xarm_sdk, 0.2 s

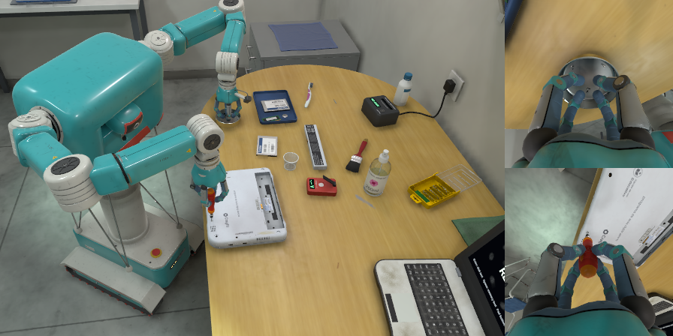R 532 -164 880, 2 1 -100, 98 20 2, 17, tips 0 -16 121, 14 0 122, 0 14 122, -16 0 122. L 333 292 775, 0 0 -100, 58 -82 0, 22, tips 0 17 123, 18 0 123, 0 -18 123, -18 0 123. Base. Camera 921 -764 1674, -30 65 -69, 90 44 3
right.set_servo_cartesian([532.3, -163.6, 879.6, 178.8, -0.3, 101.4])
right.set_gripper_position(112)
right.move_thumb(0.0, -15.6, 121.5)
right.move_index(13.9, 0.0, 122.1)
right.move_middle(0.0, 14.4, 122.0)
right.move_ring(-16.2, 0.0, 122.0)
left.set_servo_cartesian([332.6, 292.2, 775.1, -179.9, 0.1, 35.1])
left.set_gripper_position(146)
left.move_thumb(0.0, 17.5, 123.2)
left.move_index(17.6, 0.0, 123.2)
left.move_middle(0.0, -17.7, 123.1)
left.move_ring(-17.5, 0.0, 123.3)
base.move(0.0, 0.0, 0.0)

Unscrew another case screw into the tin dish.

right.set_servo_cartesian([533.2, -163.8, 879.4, 179.0, -0.1, 71.9])
right.set_gripper_position(13)
right.move_thumb(0.0, 14.2, 97.6)
right.move_index(-25.1, 7.0, 87.0)
right.move_middle(5.0, -25.6, 85.0)
right.move_ring(22.8, 8.0, 88.0)
left.set_servo_cartesian([332.5, 292.4, 775.1, -179.9, 0.1, 35.1])
left.set_gripper_position(147)
left.move_thumb(0.0, 17.6, 123.2)
left.move_index(18.1, 0.0, 123.6)
left.move_middle(0.0, -17.8, 123.0)
left.move_ring(-17.9, 0.0, 123.5)
